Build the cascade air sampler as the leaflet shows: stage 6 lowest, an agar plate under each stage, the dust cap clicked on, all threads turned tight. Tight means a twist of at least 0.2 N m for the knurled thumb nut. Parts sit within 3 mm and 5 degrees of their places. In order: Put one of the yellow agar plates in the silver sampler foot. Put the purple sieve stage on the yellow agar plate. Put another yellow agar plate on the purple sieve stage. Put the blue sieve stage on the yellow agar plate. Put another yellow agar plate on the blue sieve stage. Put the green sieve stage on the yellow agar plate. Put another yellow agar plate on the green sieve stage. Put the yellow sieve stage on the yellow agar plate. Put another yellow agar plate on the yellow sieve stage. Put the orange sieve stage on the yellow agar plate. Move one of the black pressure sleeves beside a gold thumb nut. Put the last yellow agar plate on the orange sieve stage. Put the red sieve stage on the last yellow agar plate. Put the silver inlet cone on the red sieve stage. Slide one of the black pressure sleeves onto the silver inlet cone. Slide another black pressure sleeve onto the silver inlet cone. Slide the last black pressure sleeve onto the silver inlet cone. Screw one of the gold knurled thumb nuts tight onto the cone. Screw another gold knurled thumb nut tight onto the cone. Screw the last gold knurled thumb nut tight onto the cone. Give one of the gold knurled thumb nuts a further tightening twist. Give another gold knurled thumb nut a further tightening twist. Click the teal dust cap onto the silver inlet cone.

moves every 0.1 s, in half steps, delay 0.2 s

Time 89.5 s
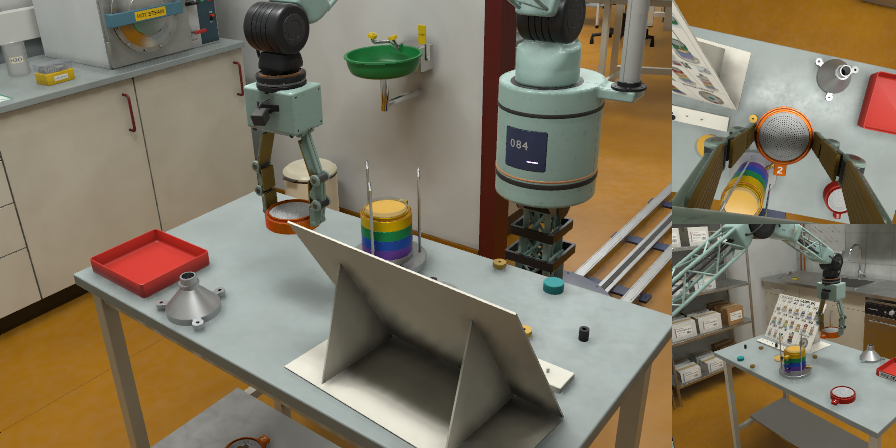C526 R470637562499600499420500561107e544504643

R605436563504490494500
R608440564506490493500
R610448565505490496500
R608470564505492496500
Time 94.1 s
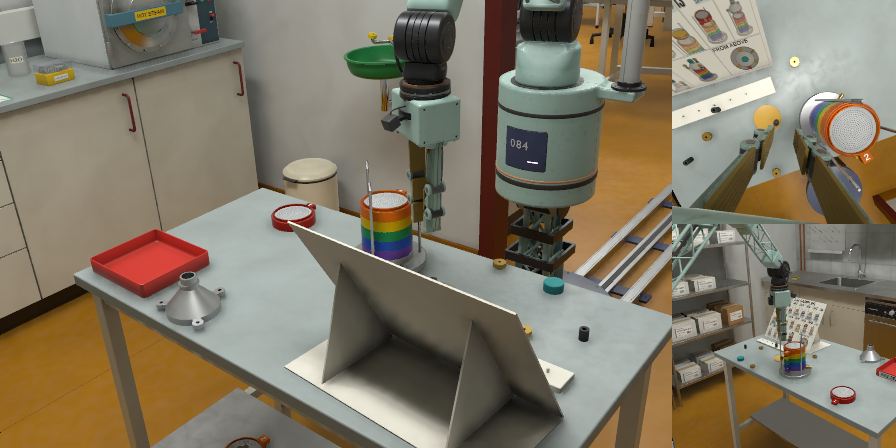C526 R533650559500600502469498595039e576487635

R501550497
R501520502
R500506500
hold
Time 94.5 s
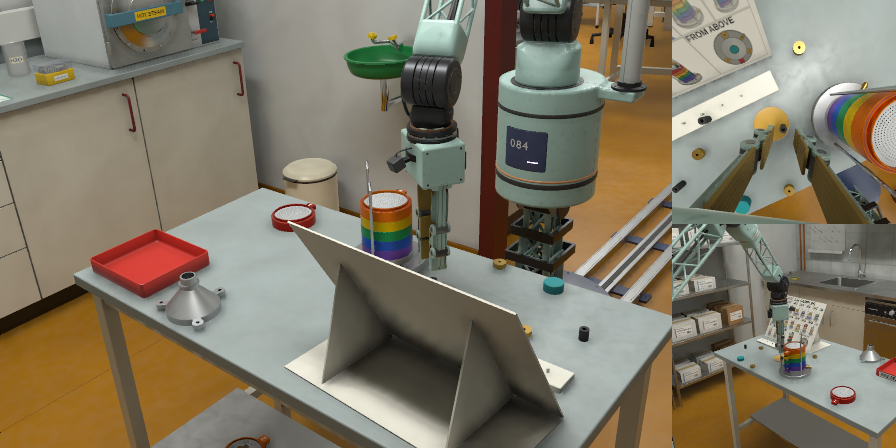C526 R535666557500600502475499597039e574497628

hold
R501516497
R501530497
R501542497
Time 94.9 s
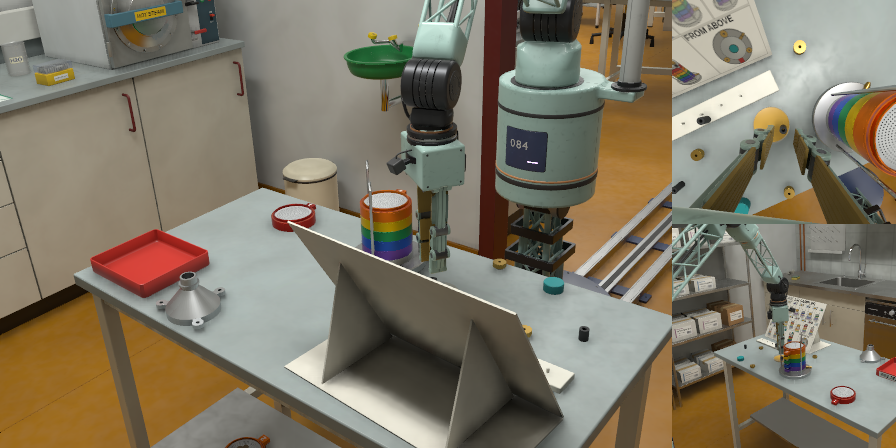C526 R535667557500600500475500597039e574497628

R502540499
R502534499
R500522500498500501469
R500510500
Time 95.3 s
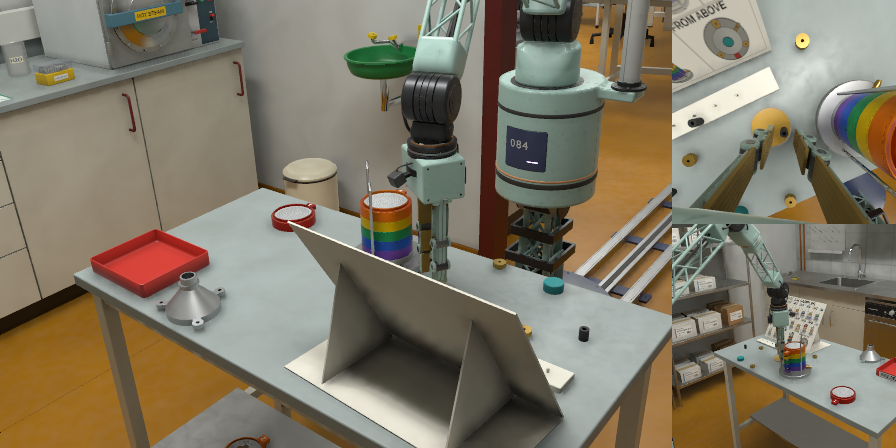C526 R535674556500600501475500597039e572501625

hold
hold
hold
hold
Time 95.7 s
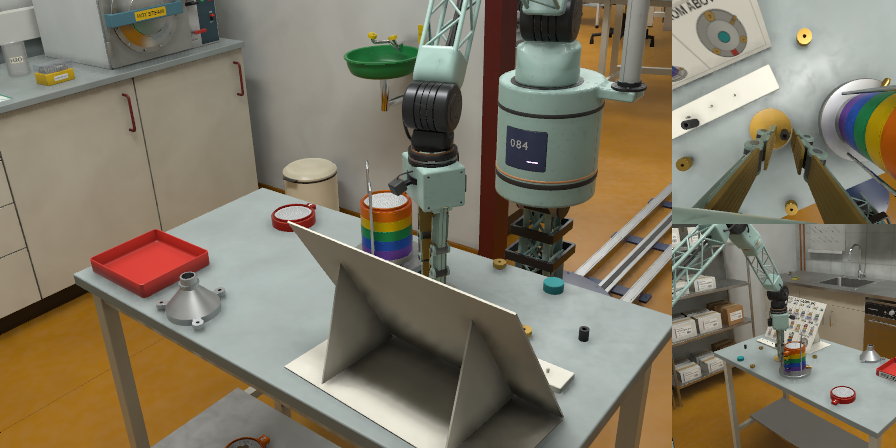C526 R535677556500600500475500597024e572503624

hold
hold
R500486500
R501472504
R516462520
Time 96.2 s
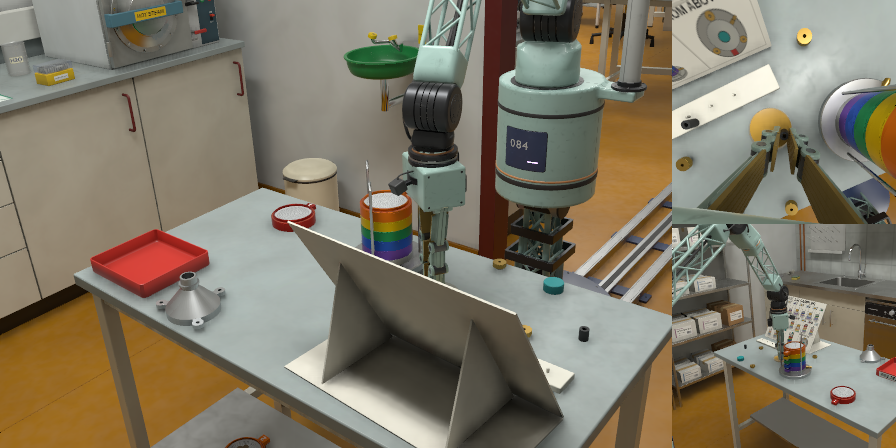C526 R535677556500600500475500597015e572503624

R532468539
R554482563
R567498579
R566514578504500499500
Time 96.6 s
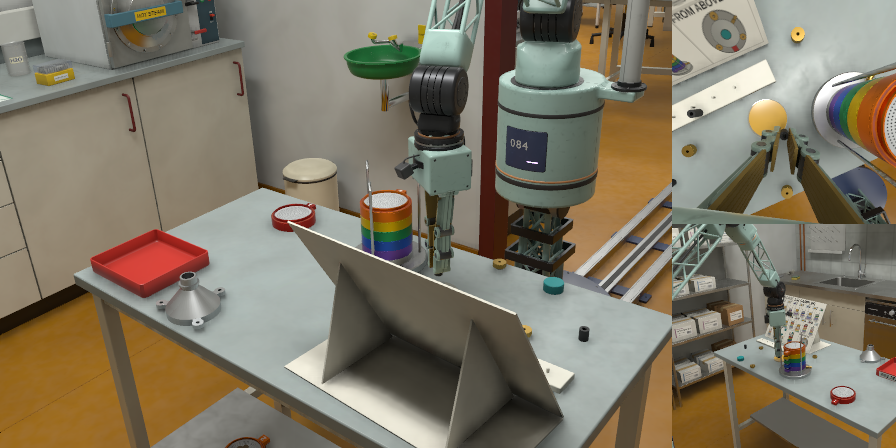C526 R540670561499600499475501597015e575496628

R552522564
R531528537
R515526518
R504520505
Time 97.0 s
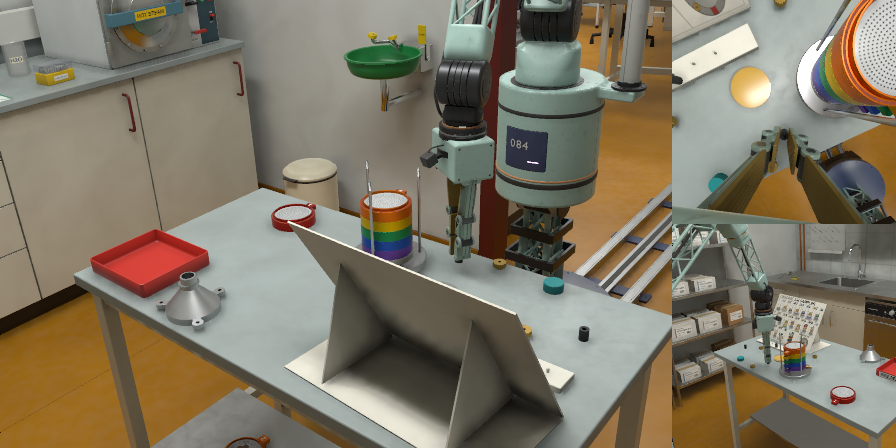C526 R552673576499600499475501597015e580488632

R501516502
R500512500
R499512498
hold
